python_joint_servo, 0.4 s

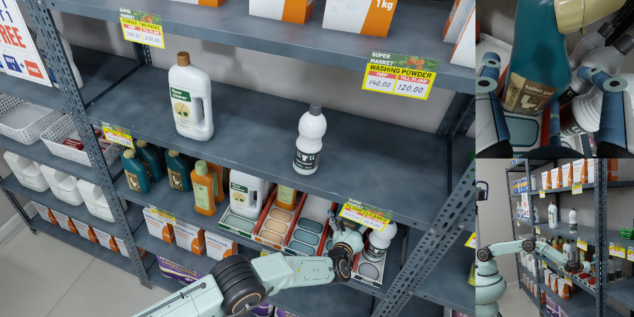R joints 39 70 52 -57 -36 136, 752 -458 113, 96 -14 -25, -15 -99 0, 108, tips 0 -93 141, 42 25 147, -38 22 146. Torso joints 313. Base. Camera -39 -378 1071, 66 30 -69, 41 -91 0
arm.servo_j([0.674, 1.225, 0.915, -1.000, -0.634, 2.381])
arm.gripper.move(0.108)
arm.move_thumb(0.000, -0.093, 0.141)
arm.move_index(0.042, 0.025, 0.147)
arm.move_middle(-0.038, 0.022, 0.146)
torso.move(0.313)
base.move(0.000, 0.000, 0.000)

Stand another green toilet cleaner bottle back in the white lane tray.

arm.servo_j([0.707, 1.151, 1.072, -0.950, -0.702, 2.295])
arm.move_thumb(0.000, -0.093, 0.142)
arm.move_index(0.042, 0.025, 0.148)
arm.move_middle(-0.038, 0.021, 0.147)
